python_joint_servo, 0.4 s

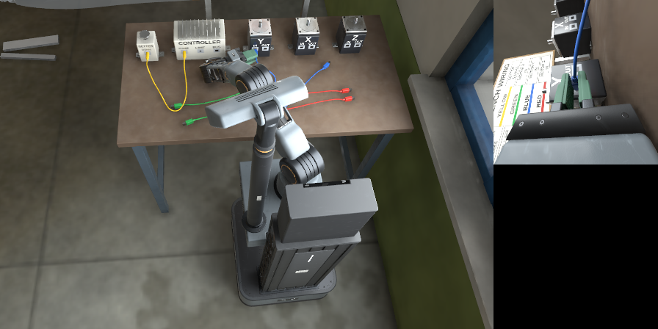R joints -31 53 82 -83 97 44, 588 101 900, 36 -93 0, -1 -1 -100, 12. Torso joints 386. Base. Camera -526 281 2163, 45 -7 -89, -11 -99 3
arm.servo_j([-0.540, 0.924, 1.423, -1.452, 1.694, 0.771])
arm.gripper.move(0.012)
torso.move(0.386)
base.move(0.000, 0.000, 0.000)

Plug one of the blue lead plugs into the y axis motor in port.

arm.servo_j([-0.528, 0.948, 1.375, -1.469, 1.682, 0.746])
arm.gripper.move(0.000)
